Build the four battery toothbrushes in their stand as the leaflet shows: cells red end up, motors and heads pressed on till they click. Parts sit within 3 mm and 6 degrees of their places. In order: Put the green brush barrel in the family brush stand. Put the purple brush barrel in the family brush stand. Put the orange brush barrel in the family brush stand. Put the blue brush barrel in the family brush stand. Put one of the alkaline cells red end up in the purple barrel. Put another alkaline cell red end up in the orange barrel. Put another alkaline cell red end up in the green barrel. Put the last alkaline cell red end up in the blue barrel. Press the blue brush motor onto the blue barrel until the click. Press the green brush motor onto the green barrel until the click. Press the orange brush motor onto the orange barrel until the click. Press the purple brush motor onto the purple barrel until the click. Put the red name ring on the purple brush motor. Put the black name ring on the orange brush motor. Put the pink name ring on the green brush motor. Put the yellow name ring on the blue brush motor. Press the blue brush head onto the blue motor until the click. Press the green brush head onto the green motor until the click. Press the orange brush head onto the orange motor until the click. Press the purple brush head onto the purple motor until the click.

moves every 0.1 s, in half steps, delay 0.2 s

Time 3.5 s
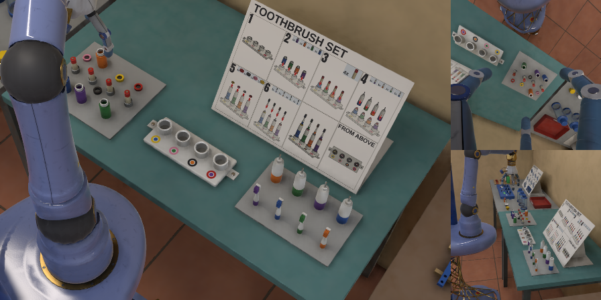C556 R434760499501600500417501556113t500434647i555532647m445532647e434692418

R470588546502492502500t500507500i491495500m509495500
R474590540502492502500t500508500i491495500m509495500
R478592534502494500500t500508500i490494499m510494499
R480596530502494500500t500508499i490494495m510494495
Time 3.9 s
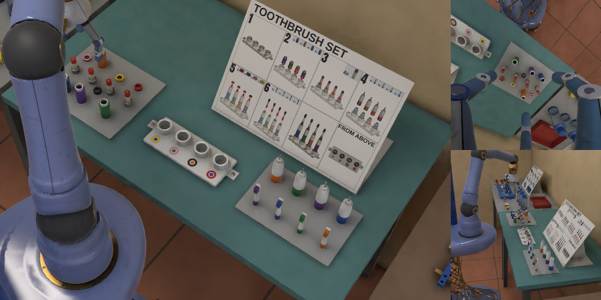C556 R427778509500600499414501552091t500443647i545526647m455526647e432696431

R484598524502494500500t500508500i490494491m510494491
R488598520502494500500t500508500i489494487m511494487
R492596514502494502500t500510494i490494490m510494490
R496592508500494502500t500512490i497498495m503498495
